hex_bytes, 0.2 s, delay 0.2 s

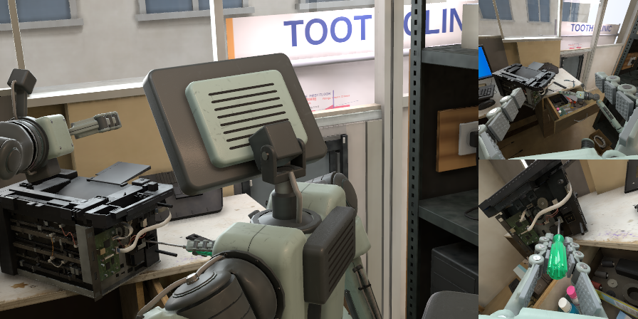R -132 568 1323, -91 8 40, 35 65 68, 20. L -252 182 879, 15 13 98, 96 -26 -11, 116. Camera 1399, -2 26 97, 100 6 0

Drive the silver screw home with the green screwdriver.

7F97FE7FC83280197BFFF800800800800800800000
